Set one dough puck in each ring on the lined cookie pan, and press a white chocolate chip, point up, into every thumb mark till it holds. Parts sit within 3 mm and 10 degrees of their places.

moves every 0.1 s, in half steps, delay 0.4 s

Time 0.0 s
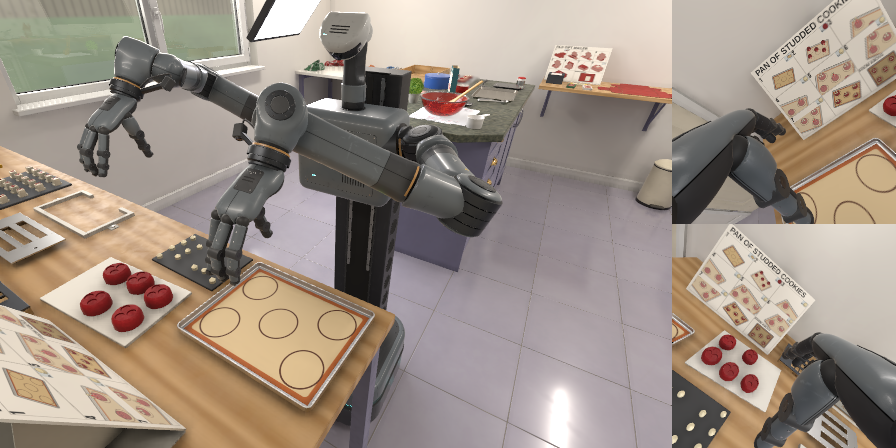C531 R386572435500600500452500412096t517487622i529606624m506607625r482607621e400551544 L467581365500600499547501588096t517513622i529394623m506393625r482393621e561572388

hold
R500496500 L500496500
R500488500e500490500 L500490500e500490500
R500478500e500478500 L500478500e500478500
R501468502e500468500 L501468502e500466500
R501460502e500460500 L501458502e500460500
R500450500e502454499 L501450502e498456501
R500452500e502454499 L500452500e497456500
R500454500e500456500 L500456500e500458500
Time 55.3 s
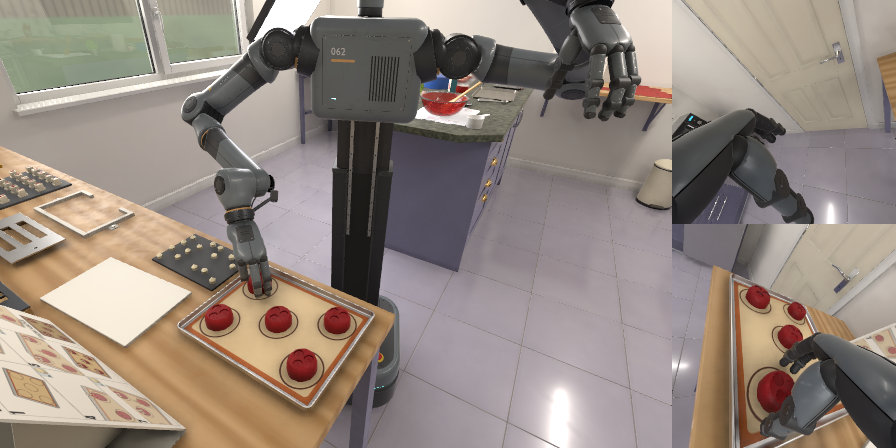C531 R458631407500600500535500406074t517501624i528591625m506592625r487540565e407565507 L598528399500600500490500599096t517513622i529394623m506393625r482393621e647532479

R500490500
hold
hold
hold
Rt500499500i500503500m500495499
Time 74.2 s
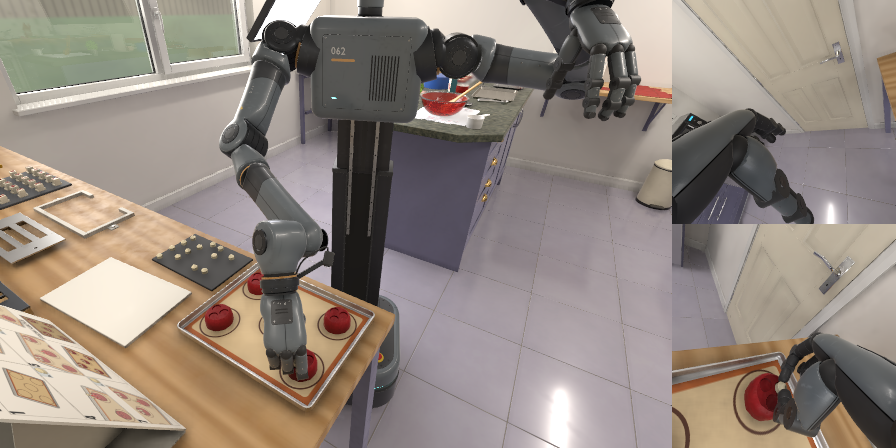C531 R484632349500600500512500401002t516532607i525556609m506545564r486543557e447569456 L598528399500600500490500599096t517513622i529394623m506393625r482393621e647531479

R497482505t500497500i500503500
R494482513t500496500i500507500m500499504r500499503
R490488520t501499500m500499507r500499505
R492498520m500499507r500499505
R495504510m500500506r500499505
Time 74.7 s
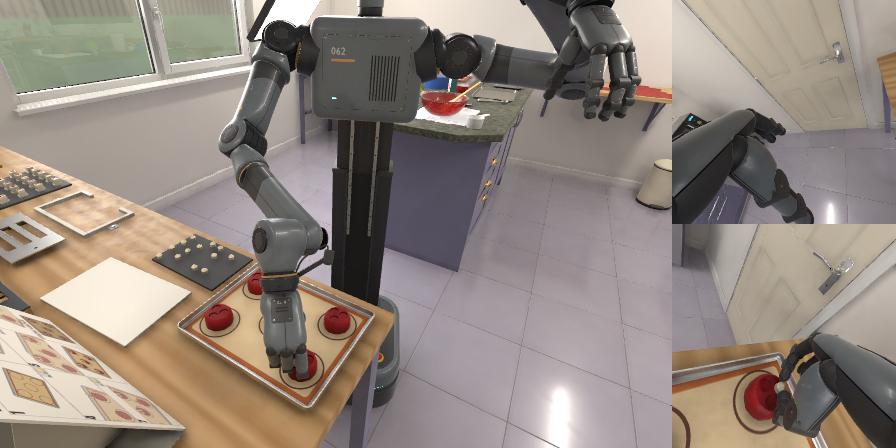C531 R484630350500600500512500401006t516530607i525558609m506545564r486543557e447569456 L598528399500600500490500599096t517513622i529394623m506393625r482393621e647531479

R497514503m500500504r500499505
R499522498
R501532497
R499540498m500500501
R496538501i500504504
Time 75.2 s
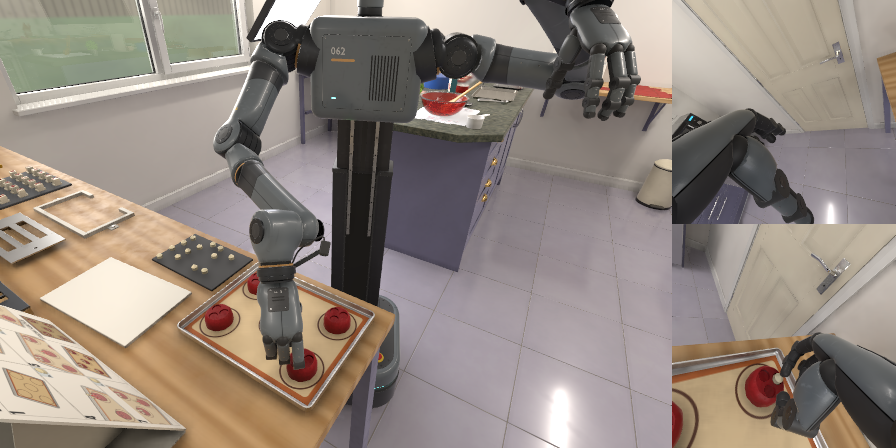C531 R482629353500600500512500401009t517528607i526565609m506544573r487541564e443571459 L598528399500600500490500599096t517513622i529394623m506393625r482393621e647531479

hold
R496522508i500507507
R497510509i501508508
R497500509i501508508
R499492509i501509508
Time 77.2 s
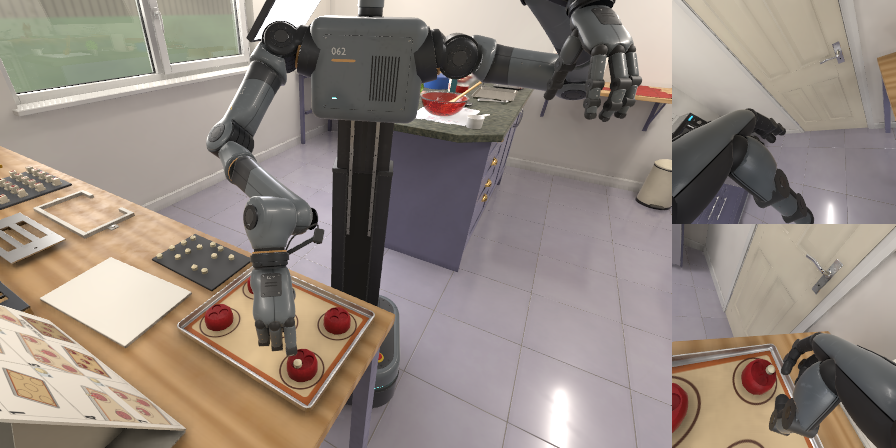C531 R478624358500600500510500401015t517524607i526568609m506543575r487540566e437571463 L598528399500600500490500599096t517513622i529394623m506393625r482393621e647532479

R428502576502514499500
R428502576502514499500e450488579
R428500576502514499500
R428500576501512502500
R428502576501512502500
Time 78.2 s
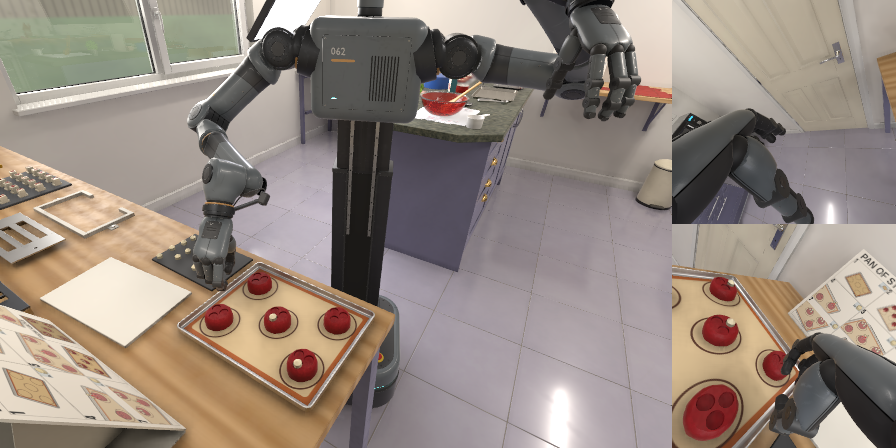C531 R440624399500600499485499401015t517524607i526568609m506543575r487540566e411570505 L598528399500600500490500599096t517513622i529394623m506393625r482393621e647532479

R459534543501512502500e502490537
R475540525503510501500e506502519
R489532510
R497520503
R500508500
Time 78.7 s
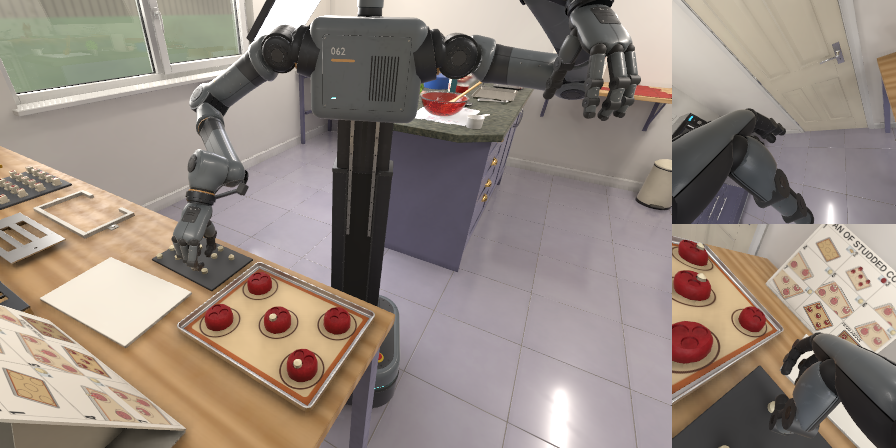C531 R423628417500600499472499404015t517524607i526568609m506543575r487540566e407562525 L598528400500600500490500599096t517513622i529394623m506393625r482393621e647532479

R500502500
hold
hold
R499510498t500502500i500497500
R501518496t500505500i500495500
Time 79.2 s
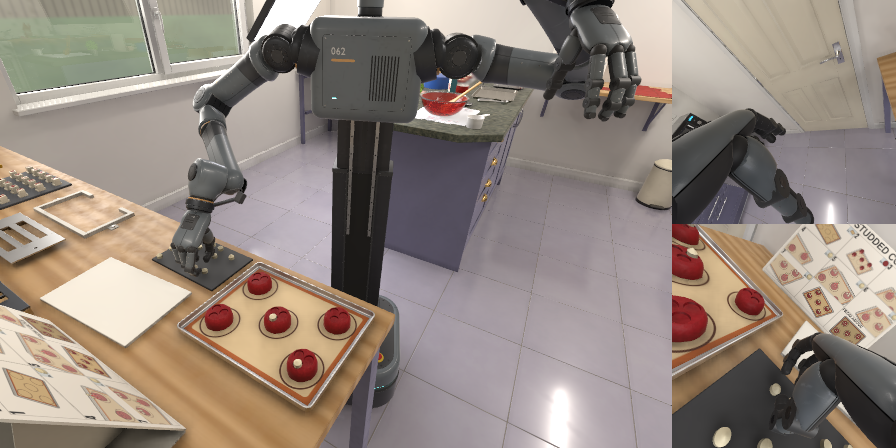C531 R421634419500600500469500405015t517524607i526568609m506543575r487540566e409563528 L598528399500600500490500599096t517513622i529394623m506393625r482393621e647531479

R501518496
R499514498i500495500
R500508500t500502500i500495500
Ri500495500
Rt500502500i500495500
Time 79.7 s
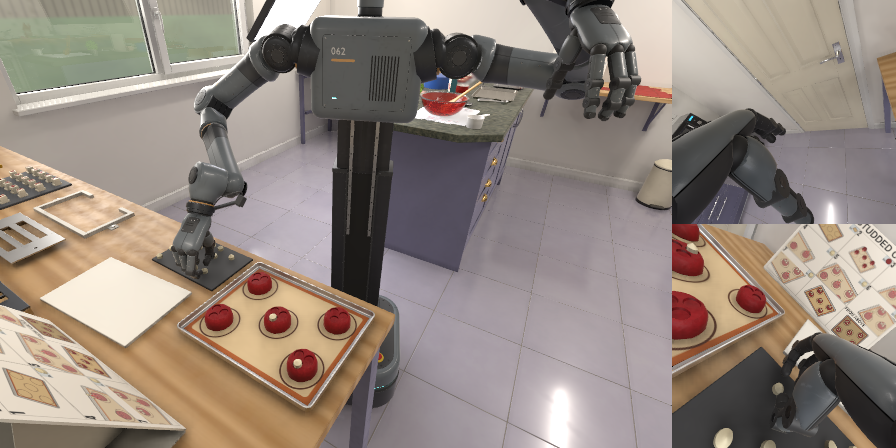C531 R421636419500600500469500405010t517527607i526564609m506543575r487540566e409565527 L598528399500600500490500599096t517513622i529394623m506393625r482393621e647531479

Rt500503500i500495500
Rt500499500i500499500
Rt500501499i500499499m500500499
Rt501504498i500497497m500500497r500500497
Rt501506498i500495497
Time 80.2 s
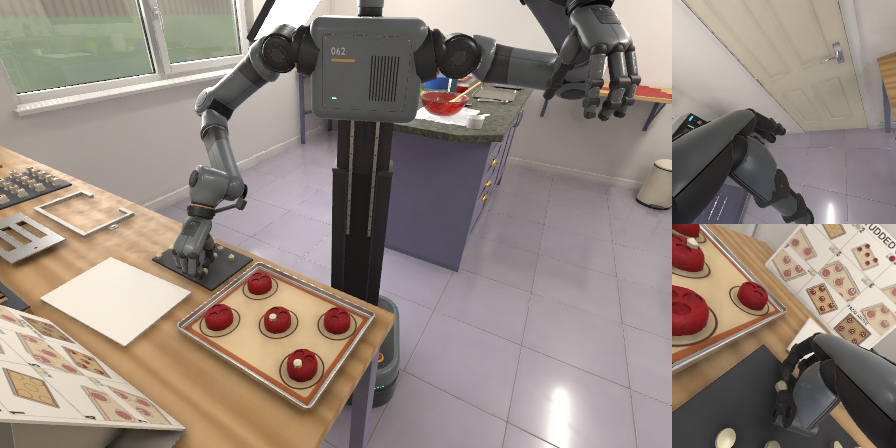C531 R421638419500600500469500405003t517531608i525557609m506543575r487540566e410566527 L598528399500600500490500599096t517513622i529394623m506393625r482393621e647531479

Rm500500497r500500497
R500498500t501506498i500494498m500500497r500500497
R500490500m500500497r500500497
R499480498t501506498m500500497r500500497
R503464495500502500500t501507498i499494497m500500497r500500497
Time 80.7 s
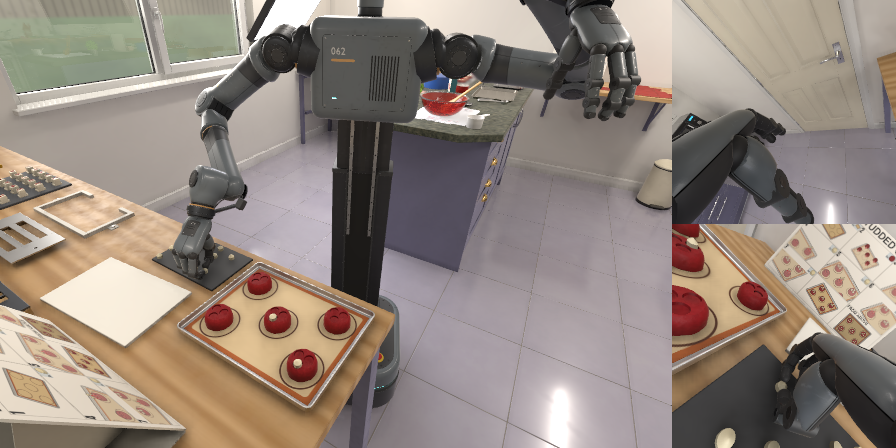C531 R421638419500600500469500405002t517532607i525556608m506544572r487540564e410566527 L598528399500600500490500599096t517513622i529394623m506393625r482393621e647531479

R506452487
R518448465500504500500m500500497r500501498
R528454438500504500500
R536470423500504500500
R538484416500504500500m500501498r500501499
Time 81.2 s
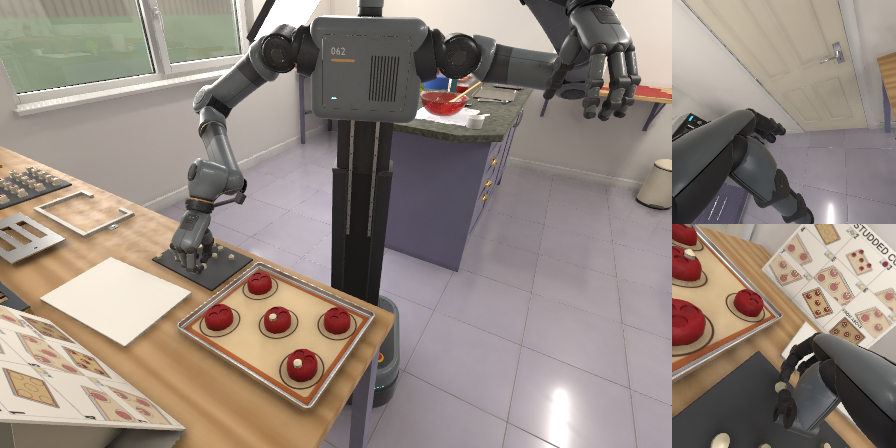C531 R422632418500600500468500405001t516532607i525555609m506544567r487541559e409564527 L598528399500600500490500599096t517513622i529394623m506393625r482393621e647531479

R539492414500504500500
R540496415500504500500
R538500418500504500500e531520414
R536502425500504500500e531512422
R530506438498504501500
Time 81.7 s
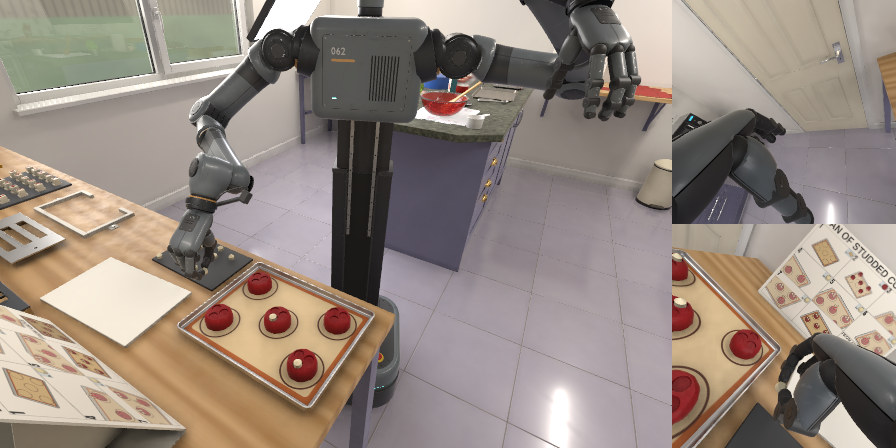C531 R430624400500600500465500407001t516532608i525556609m506544564r487542557e410569512 L598528399500600500490500599096t517513622i529394623m506393625r482393621e647531479

R522510453
R511514475
R502512493
R499508503
hold
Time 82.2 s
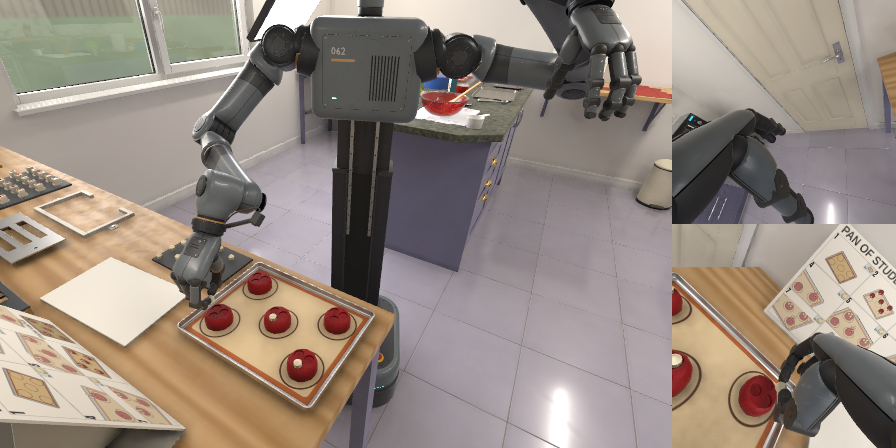C531 R439624380500600500461500408001t516532608i525556609m506545563r486542557e419574490 L598528399500600500490500599096t517513622i529394623m506393625r482393621e647531479

hold
hold
R497510499
R497520499
R498524501
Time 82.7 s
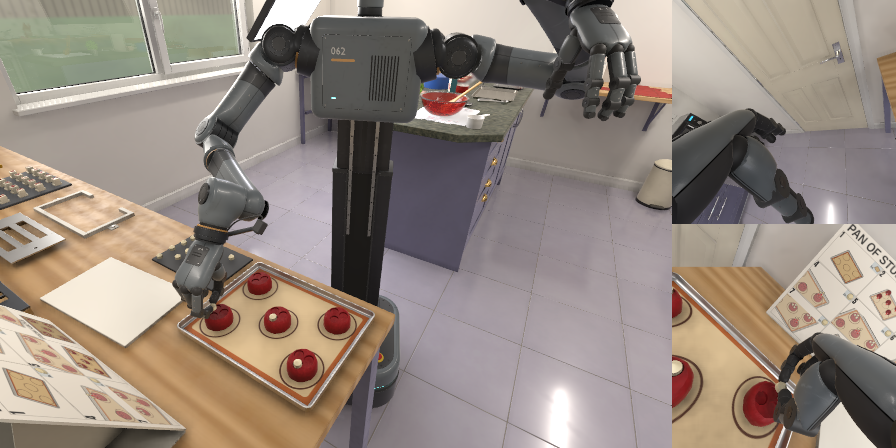C531 R440627378500600500461500408001t516532608i525556609m506545563r487542557e421575487 L598528399500600500490500599096t517513622i529394623m506393625r482393621e647531479

R500518500
R500512500
R502508499
Rt503507497i500493496r500501499
hold
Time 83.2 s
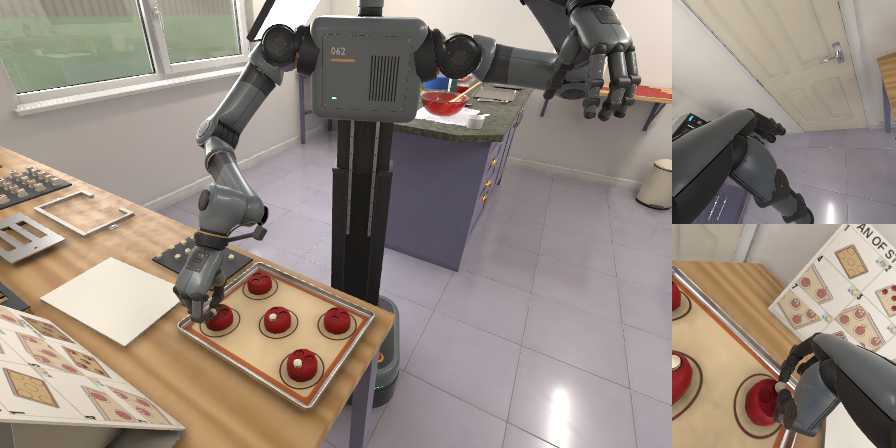C531 R439630378500600500461500408001t516532608i525556609m506545563r486542557e422576487 L598528399500600500490500599096t517513622i529394623m506393625r482393621e647531479

hold
R500500500t502505498i499495497
Rt501502499i500498499
R500498500t500499500i500501500
R500496500t500499500
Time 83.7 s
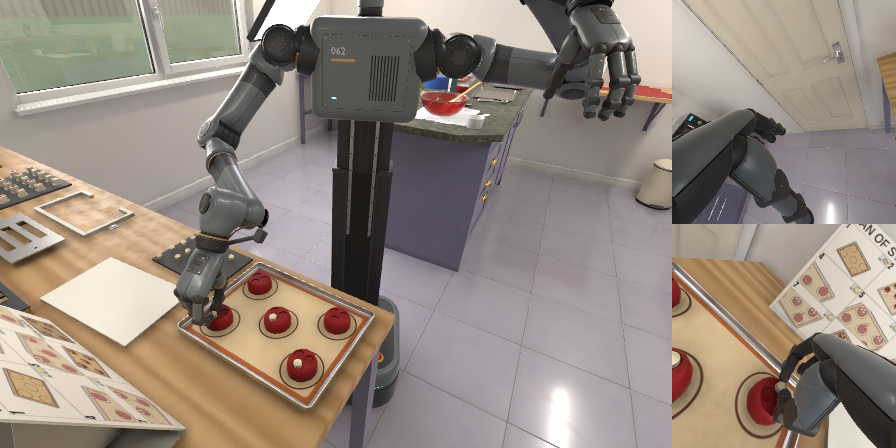C531 R439632378500600500461499408002t516532608i525556609m506545563r486543556e423576487 L598528399500600500490500599096t517513622i529394623m506393625r482393621e647531479

R501488502t500498500i500502500
R502482506t500497500i500503500
R501484515t500495500i501508500m500499503r500499503
R501490523t501497500m500499507r500498506
R502496520t501500500m500499507r500497506
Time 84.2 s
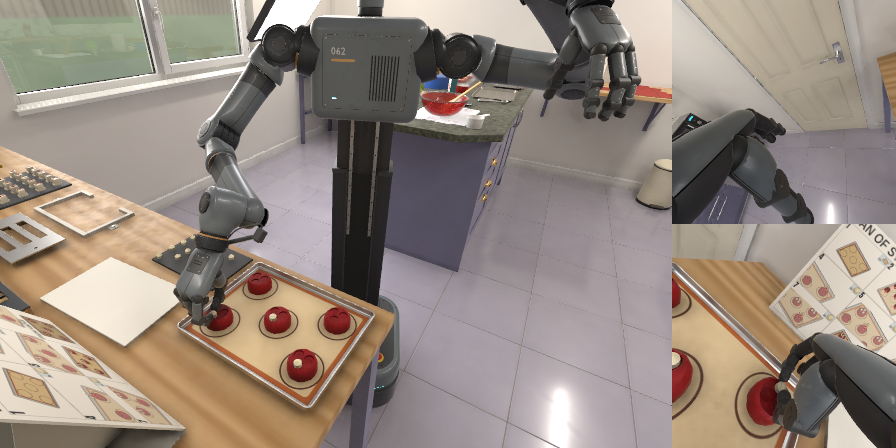C531 R439631378500600500461500408004t516531608i525557609m506545563r486543556e422576487 L598528399500600500490500599096t517513622i529394623m506393625r482393621e647531479

R502504512m500500506r500498506
R499514504m500500505r500499505
R497524499
R497532497
R496540499
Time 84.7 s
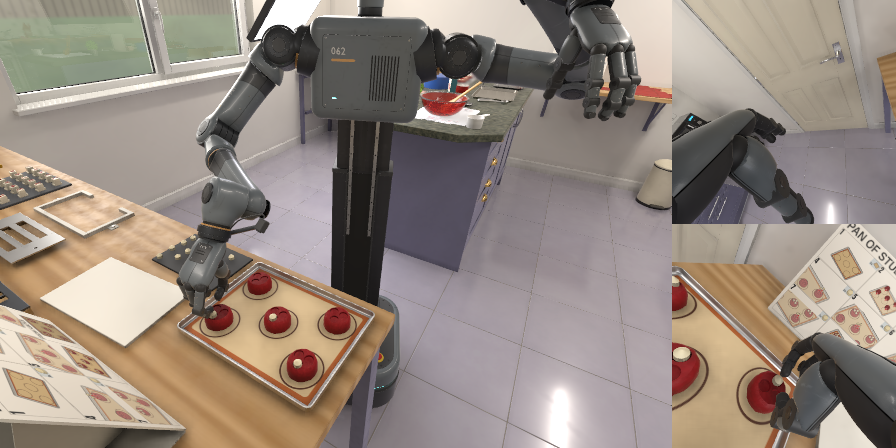C531 R440628382500600499461499408010t517528608i526565609m506543570r487540562e421576491 L598528399500600500490500599096t517513622i529394623m506393625r482393621e647531479

R497538503
Ri500505506
R501522508i501507508e496498501
R501508510i501508509
R501500510i501508509
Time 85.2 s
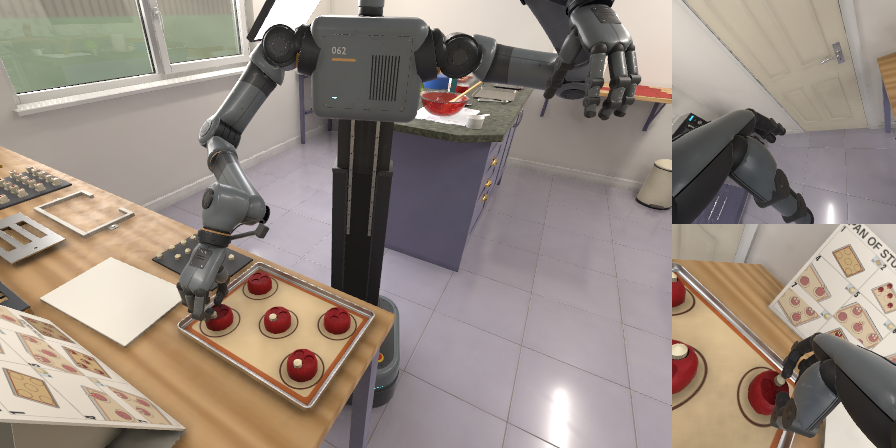C531 R439631381500600497461497408007t517528608i525560603m506543574r487540566e422577491 L598528400500600500490500599096t517513622i529394623m506393625r482393621e647531479

R502494508i501508508
R501484504i501507506
R500478500
R499482498i500502500
Ri500496496
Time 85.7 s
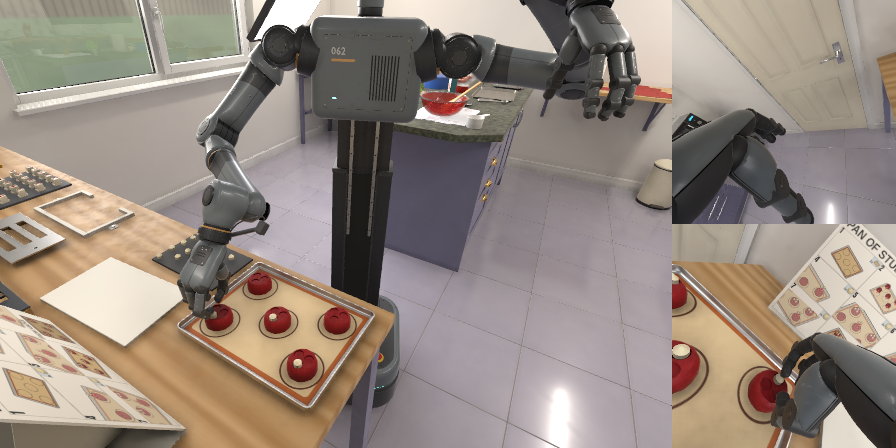C531 R440629382500600498461499408009t517528608i526564609m506543574r487540566e421576491 L598528400500600500490500599096t517513622i529394623m506393625r482393621e647532479

Ri500495496
Ri500496497
R499498503t500497500i500502499
R493496511
R484492522t500497500
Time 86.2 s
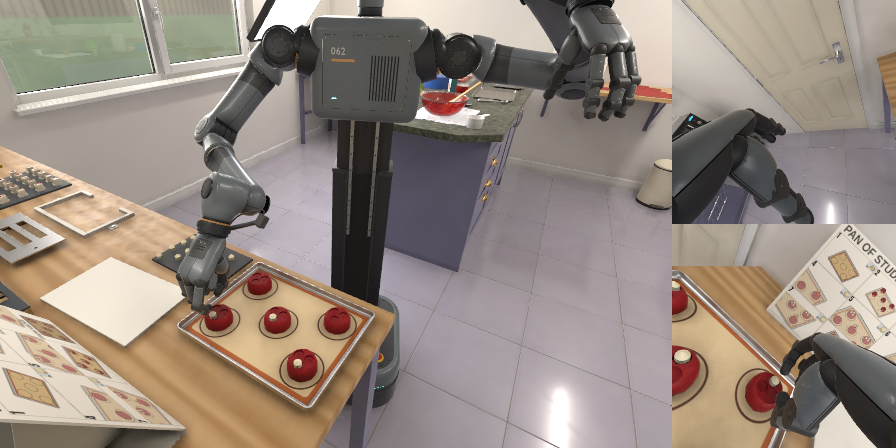C531 R440626382500600500461500408011t517528608i526567611m506543574r487540566e420575491 L598528399500600500490500599096t517513622i529394623m506393625r482393621e647531479

R475494540
R466496555500498500500
R453498574500496500500
R444500586499494498500
R440502593501494497500e458450596
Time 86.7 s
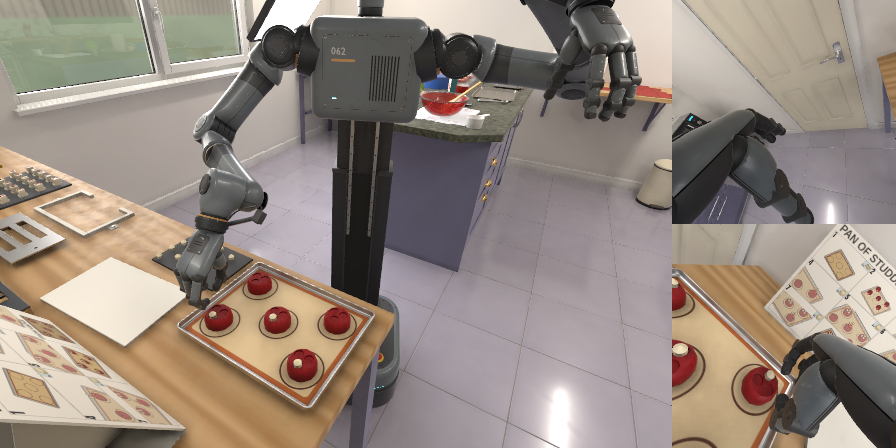C531 R438624385500600500461499408014t517525608i526568609m506543574r487540566e418575493 L598528399500600500490500599096t517513622i529394623m506393625r482393621e647531479

R440504593502494499500e463444592
R444512586e477448583
R453524574500496500500e490458571
R465534554500496500500
R479540532500496500500
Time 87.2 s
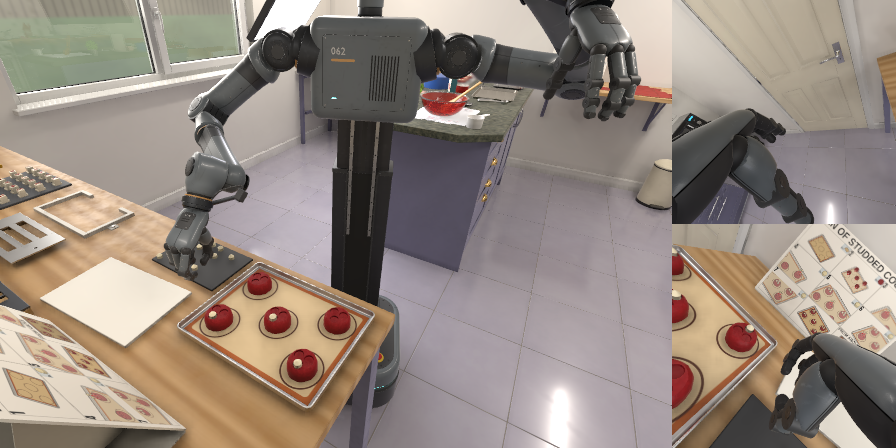C531 R424624407500600500465500406015t517525608i526568609m506543574r487540566e409567515 L598528399500600500490500599096t517513622i529394623m506393625r482393621e647532479

R490532514
R497522505
R498510501
hold
R500500500
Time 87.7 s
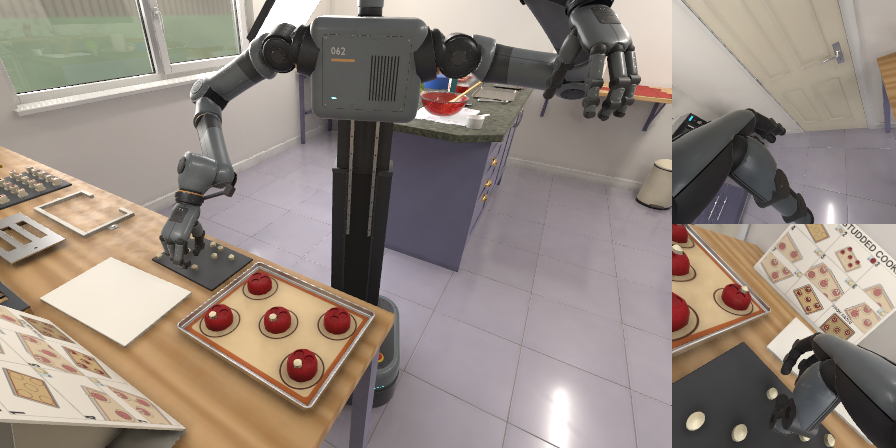C531 R414632422500600500469500405015t517525608i526568609m506543574r487540566e406558531 L598528399500600500490500599096t517513622i529394623m506393625r482393621e647531479

hold
R502502499t500503500i500497500
R501510496t500505500i500494500
R500516494
R499518496i500494499
R499516498i500494500
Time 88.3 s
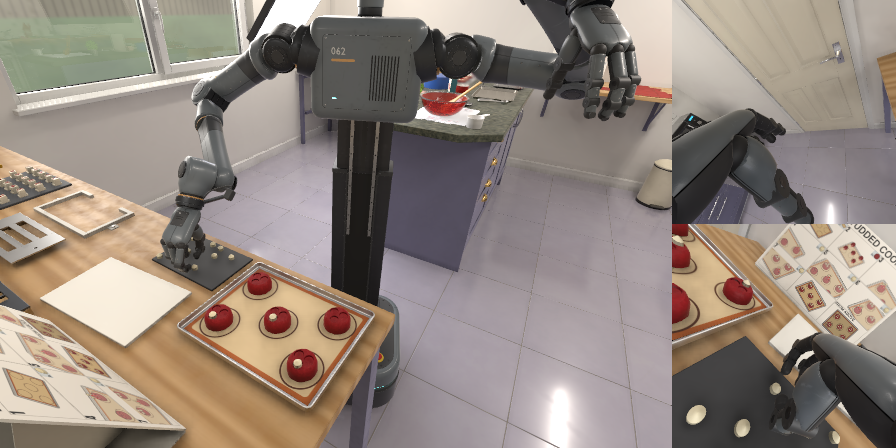C531 R414634422500600500469500405015t517525608i526568609m506543574r487540566e407560531 L598528399500600500490500599096t517513622i529394623m506393625r482393621e647531479

Rt500501500i500495500
Rt500502500i500495500
Rt500503500i500494500
Rt500500499i500499499
Rt501502498i500498497m500500499r500500499
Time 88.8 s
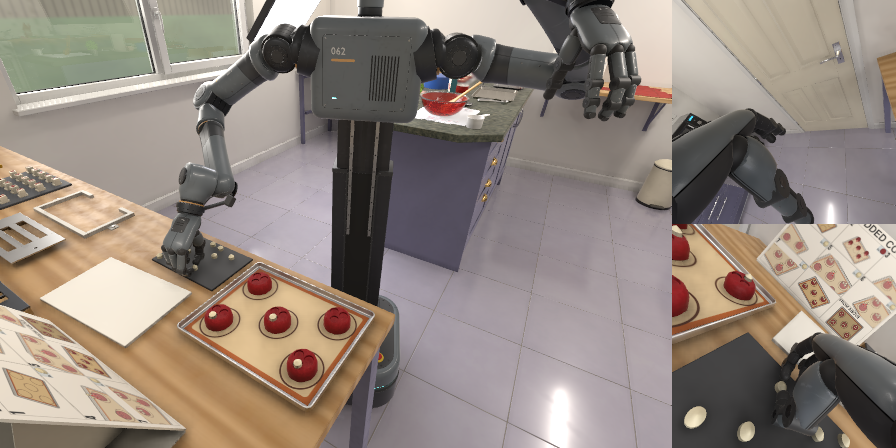C531 R414638421500600500469500405005t517530608i525559609m506543574r487540566e408562530 L598528399500600500490500599096t517513622i529394623m506393625r482393621e647531479

Rt501505497i500496496m500500497r500500497
Rt501506498
Rt501506498i500494498m500500497r500500497
Rm500500497r500500497
Rt501506498m500500497r500500497
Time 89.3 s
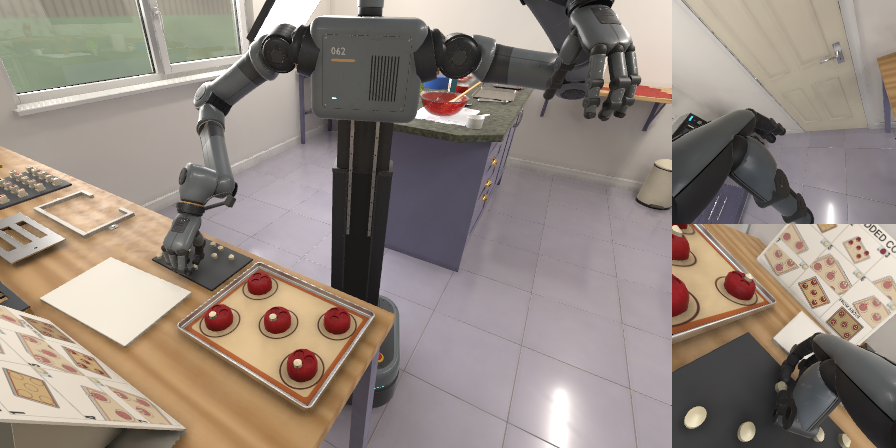C531 R414638421500600500469500405003t517530607i525556608m506543574r487540566e409562530 L598528399500600500490500599096t517513622i529394623m506393625r482393621e647531479

R500490500m500500497r500500497
R502476499
R508460498500496500500m500500497r500501498
R520448491500492500500
R548448478501488502500
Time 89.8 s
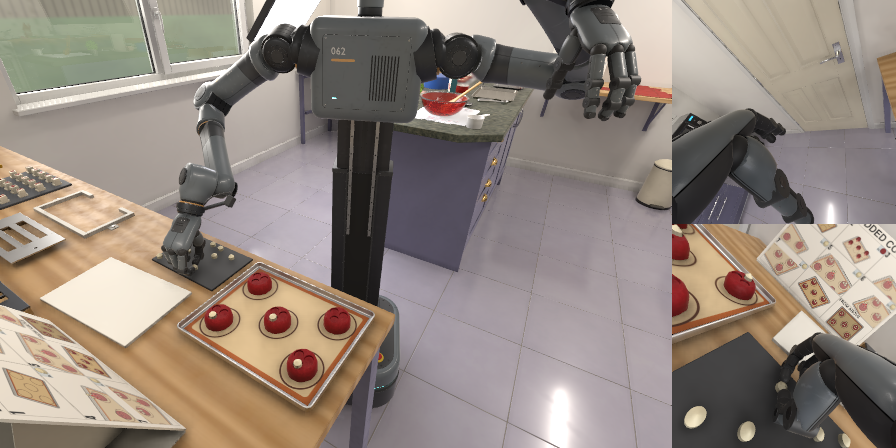C531 R414638422500600500469500405002t517531607i525555609m506543569r487540561e409562530 L598528399500600500490500599096t517513622i529394623m506393625r482393621e647531479

R574456463500488500500m500501498r500501498
R593472455502488499500e503526446
R598486453502488499500e511536437
R598494451500486500500
R598500453500488500500
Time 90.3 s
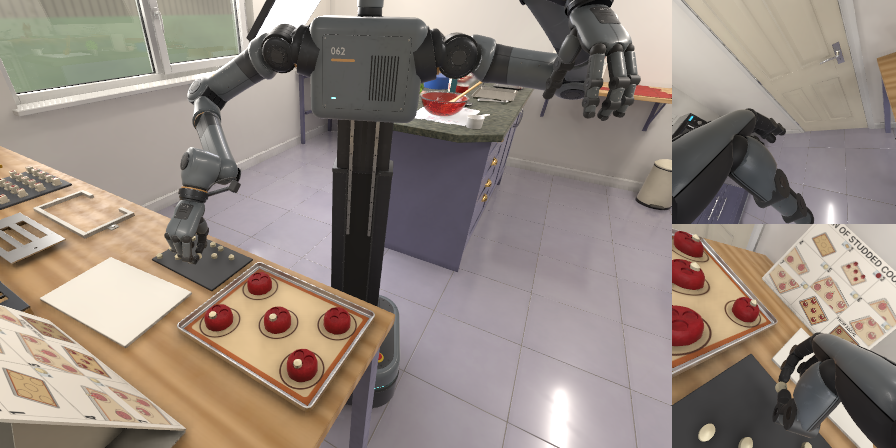C531 R421626418500600499475499403002t517531607i525555609m506544565r487541558e406558529 L598528400500600500490500599096t517513622i529394623m506393625r482393621e647531479

R598500453500488500500
R599498455499486498500
R598498453499486498500
R598500453500488500500
R598500453498488501500e545524426
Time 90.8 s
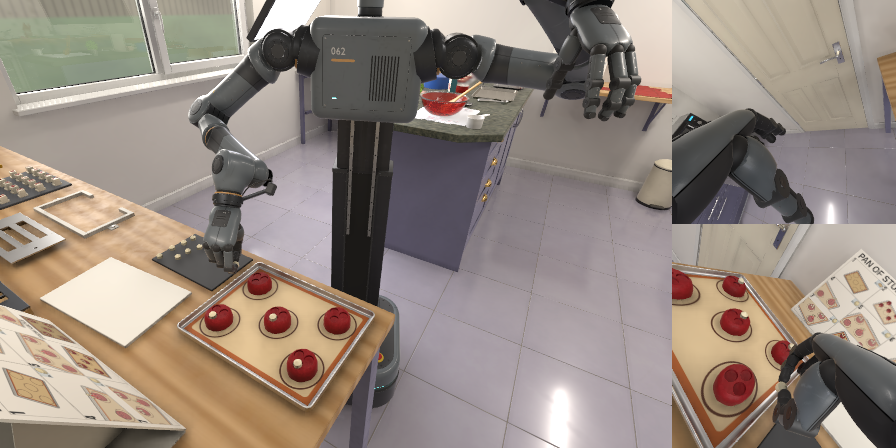C531 R448624405500600500486500401002t517531607i525555609m506545564r487542556e410568512 L598528399501600500490500599096t517513622i529394623m506393625r482393621e647531479

R598500453498488501500
R596498454500488500500
R599498455499488498500
R595500456499488498500
R589500458500488500500
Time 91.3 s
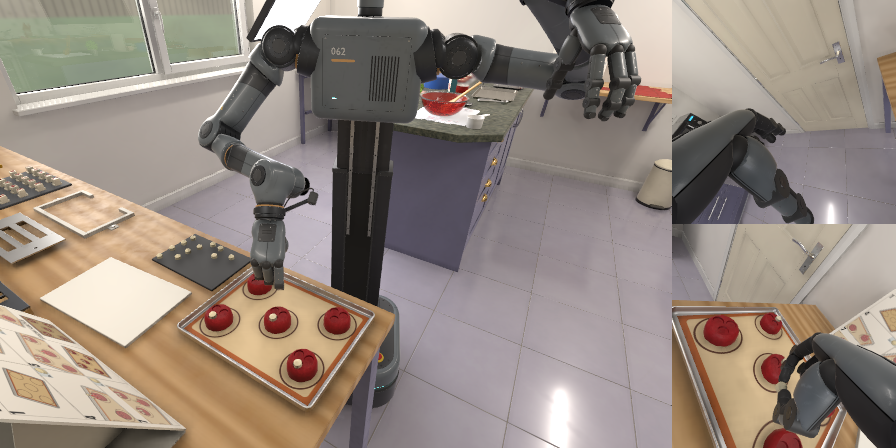C531 R474624392499600500498500400002t517531607i525555609m506545564r487542556e421578493 L598528399501600500490500599096t517513622i529394623m506393625r482393621e647532479

R573506466500490500500
R553512476499492498500
R527516487
R509514495497498499500
hold
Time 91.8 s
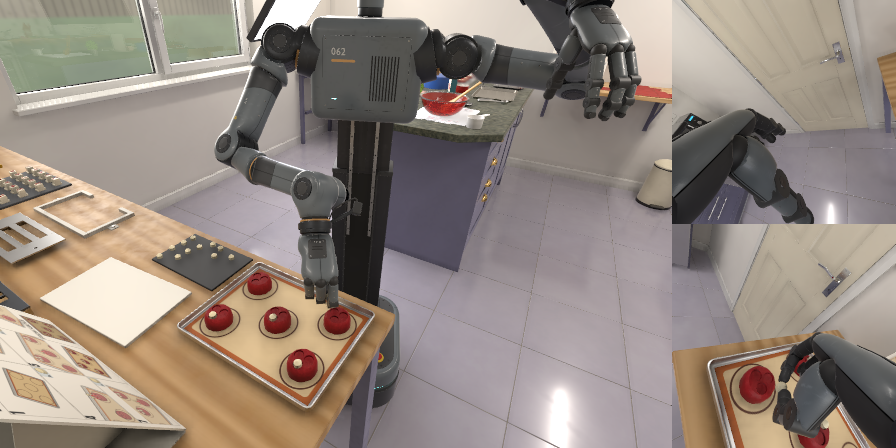C531 R499624380499600501509501400002t517531607i525555609m506545564r487542556e437580475 L598528399501600500490500599096t517513622i529394623m506393625r482393621e647532479

hold
R498500501500500500500
hold
R500502500
R503512501e499498498
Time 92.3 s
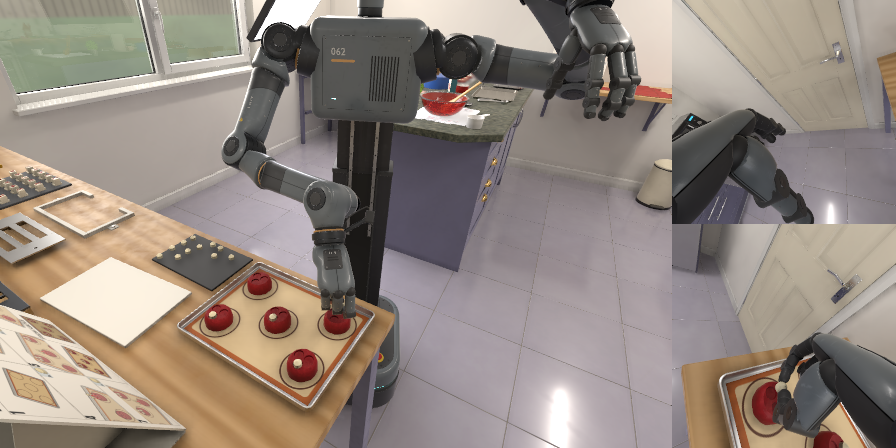C531 R505627378500600500512500401002t517531607i525555609m506545564r487542556e443580471 L598528399500600500490500599096t517513622i529394623m506393625r482393621e647532479

R505520503
R503520501
R503518501
R501512502
R501508502
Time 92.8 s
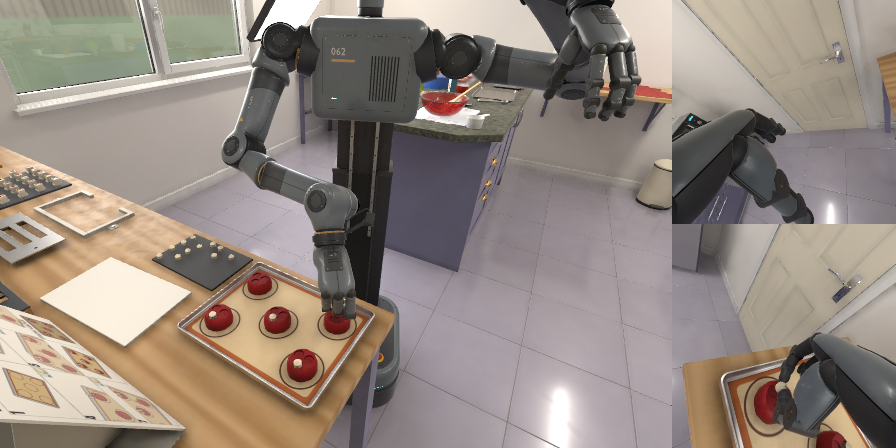C531 R505629378500600500512500401002t517531607i525555609m506545564r487542556e443580471 L598528399500600500490500599096t517513622i529394623m506393625r482393621e647532479

hold
hold
hold
R500502500t501503499i500497498
Rt500501500i500499500
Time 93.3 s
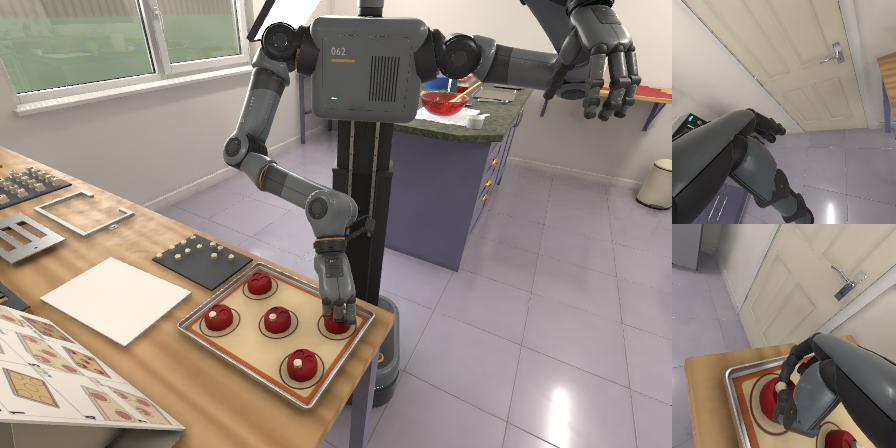C531 R505632378500600500512500401002t517531607i525555609m506545564r487542556e444581471 L598528399500600500490500599096t517513622i529394623m506393625r482393621e647532479

R500500500t500499500i500501500
R500496500t500498500i500502500
R499488503t500497500i500502500
R497480505t500497500i500503500
R494480515t501496500i501507500m500499504r500499504
R490488522t501499500m500500506r500499505
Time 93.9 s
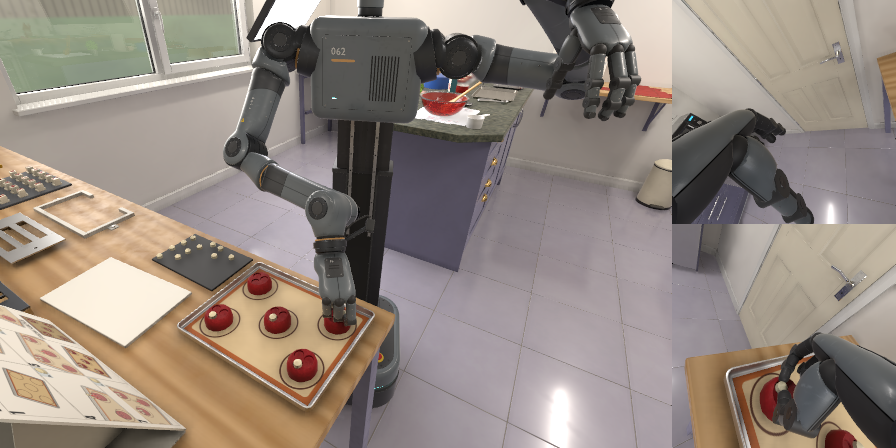C531 R505632378500600500512500401004t516530607i525557609m506545564r487542556e444581471 L598528399500600500490500599096t517513622i529394623m506393625r482393621e647532479

R491496518t500501500m500500506r500500506
R495506510t500502500m500500506r500500506
R497514503m500500505r500499505
R497522499
R499532498m500500502
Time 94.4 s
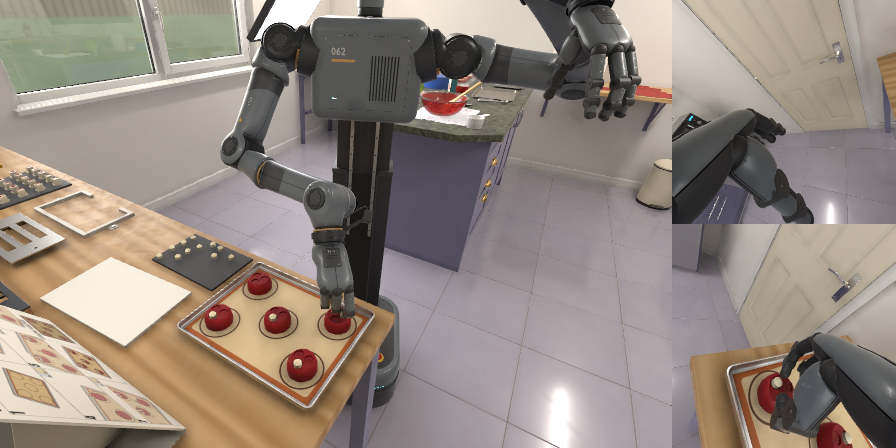C531 R504628381500600500512500401011t517526607i525564609m506544568r487541561e441581473 L598528399500600500490500599096t517513622i529394623m506393625r482393621e647532479

R497540499i500502502
R496538501i500504504
Ri500506506
R496520508i500508508
R497508509i500509510
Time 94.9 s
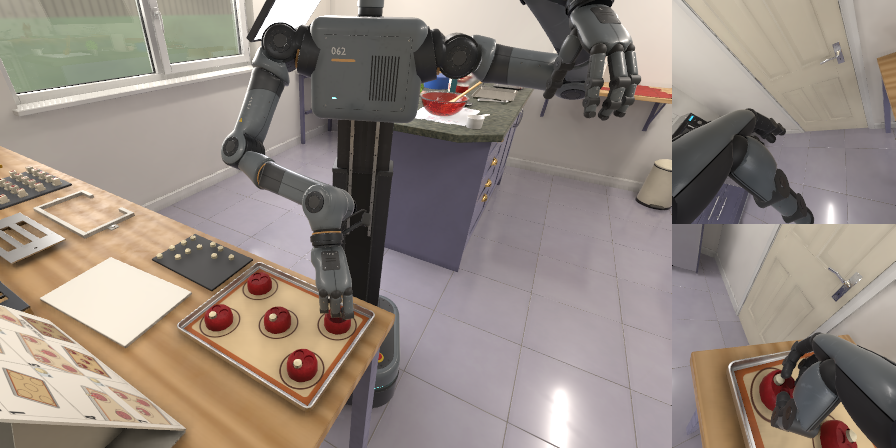C531 R504631381501600498512498401008t517528607i525561605m506544575r487540566e441582474 L598528400500600500490500599096t517513622i529394623m506393625r482393621e647531479

R497500509i500509509
R498492507i500509508
R499484503e494492494
R500476500e492490490
R499482498i500501500
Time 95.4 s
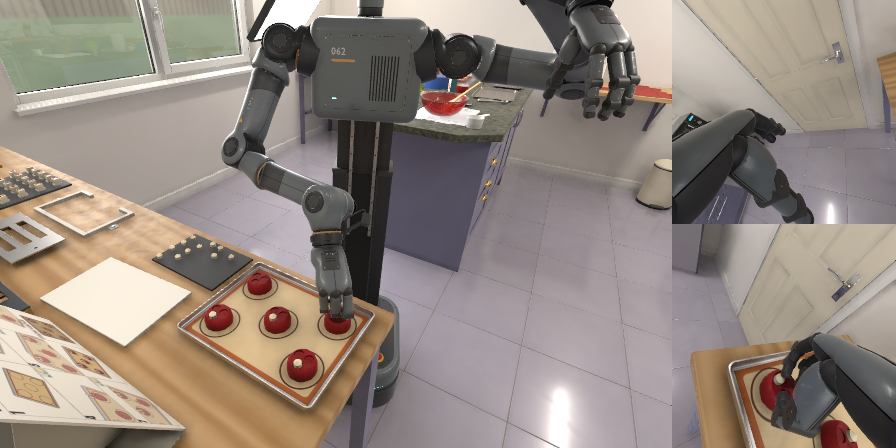C531 R504630381501600499512498401008t517528607i525562607m506544575r487540566e441582475 L598528400500600500490500599096t517513622i529394623m506393625r482393621e647532479

R500492500i500496496
Ri499495496
Ri500496497
R498498501t500497500i500501499
R491496505
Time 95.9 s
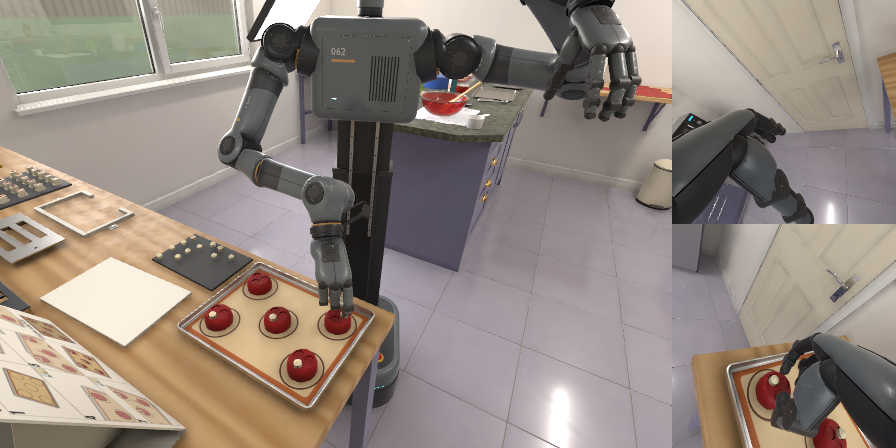C531 R504626382500600500512500401012t517528607i526570613m506544575r487540566e440581474 L598528399500600500490500599096t517513622i529394623m506393625r482393621e647532479

R481492513
R466492524i500501500
R451496535500502500500
R436500548
R424500557500504500500
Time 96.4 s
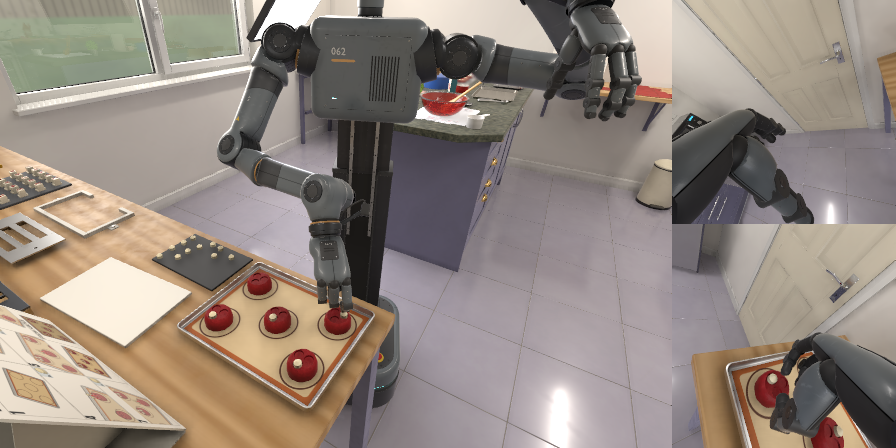C531 R503625383500600500512500401013t517526607i526567609m506544575r487540566e439581474 L598528399500600500490500599096t517513622i529394623m506393625r482393621e648531479

R418500558
R418500558500504500500e439476571
R420502558502506499500
R420502558503508501500
R420500558501508502500
